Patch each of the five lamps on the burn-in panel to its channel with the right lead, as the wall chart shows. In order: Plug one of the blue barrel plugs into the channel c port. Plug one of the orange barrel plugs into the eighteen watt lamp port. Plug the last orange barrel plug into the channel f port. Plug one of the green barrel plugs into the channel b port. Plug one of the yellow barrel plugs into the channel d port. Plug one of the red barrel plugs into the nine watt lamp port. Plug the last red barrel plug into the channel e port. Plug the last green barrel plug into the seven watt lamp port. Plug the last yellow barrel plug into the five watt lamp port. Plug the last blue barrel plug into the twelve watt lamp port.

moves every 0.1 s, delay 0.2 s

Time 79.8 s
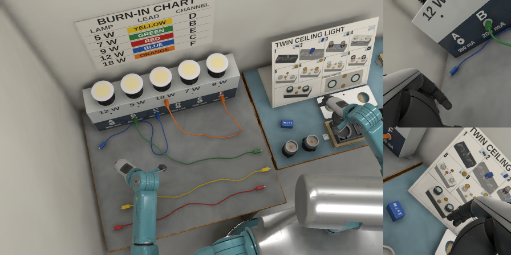C569 R627823386502600493474508596096t515488623i521606624m504606625e676817328 L441844339485599496574509433018t515476624i515430625m507456574e470805252

L501504483490513511500
L501504483490513511500
L501504482490513511500
L502504482491513511500
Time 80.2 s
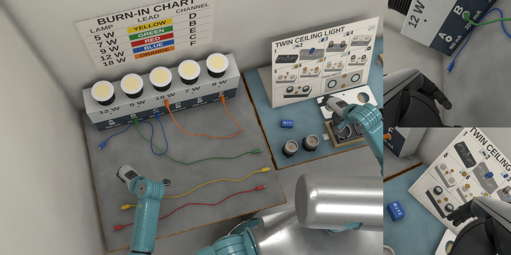C569 R627823386502600493474508596096t515488623i521606624m504606625e676817328 L441846331466593487558510419018t515476624i515430625m507456574e467798245

L503505482491512511500
L504505482490512510500
L504505483490513511500
L504506482491513510500
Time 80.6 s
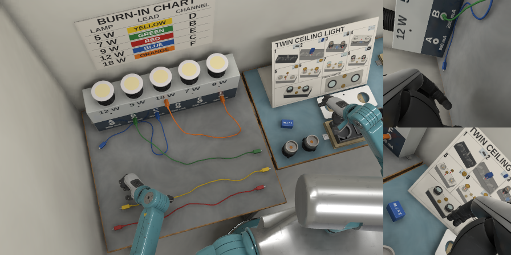C569 R627823386502600493474508596096t515488623i521606624m504606625e676817328 L441847323448584483540506409018t515476624i515430625m507456574e465792239

L506507480494508507500e498486489
L506507479497504504500
L504504486
hold
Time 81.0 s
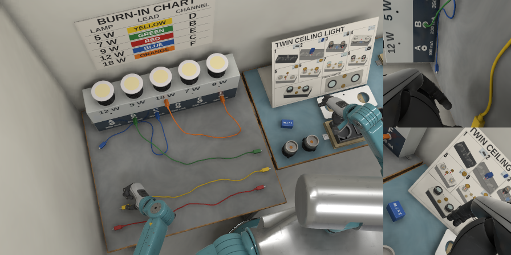C569 R627823386502600493474508596096t515488623i521606624m504606625e676817328 L443849315436575483525500403018t515476624i515430625m507456574e464785234

hold
hold
L498508499
L496515499
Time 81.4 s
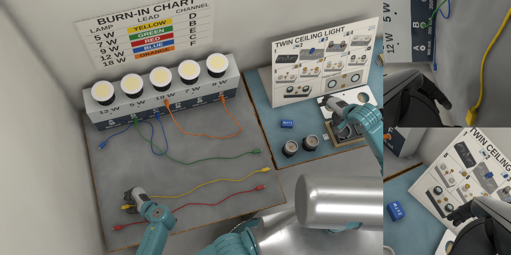C569 R627823386502600493474508596096t515488623i521606624m504606625e676817328 L443850313435574484525500403018t515476624i515430625m507456574e464784232

L496517499
L498515499
L499513500
L500510500
